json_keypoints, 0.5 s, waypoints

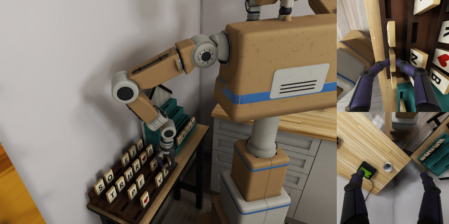R 397 -101 1304, 0 0 -100, 0 100 0, 126, tips 0 -74 146, 0 74 147. L 83 438 870, 8 10 -99, 61 78 13, 8, tips 0 13 146, 0 -12 147. Base. Camera -705 515 1646, 85 -12 -51, -18 -98 -6
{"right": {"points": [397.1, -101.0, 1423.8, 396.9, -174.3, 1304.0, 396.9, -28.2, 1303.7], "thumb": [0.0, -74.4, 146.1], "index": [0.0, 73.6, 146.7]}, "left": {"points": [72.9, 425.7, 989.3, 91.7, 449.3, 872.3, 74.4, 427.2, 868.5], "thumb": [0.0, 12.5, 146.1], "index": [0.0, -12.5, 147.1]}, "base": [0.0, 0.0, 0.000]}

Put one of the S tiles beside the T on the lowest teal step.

{"right": {"points": [397.0, -101.2, 1423.9, 396.7, -174.4, 1304.0, 396.7, -28.3, 1303.8]}, "left": {"points": [79.1, 433.3, 1038.2, 95.5, 453.7, 920.6, 83.3, 438.0, 917.9], "thumb": [0.0, 1.9, 141.3], "index": [0.0, 4.1, 139.3]}}
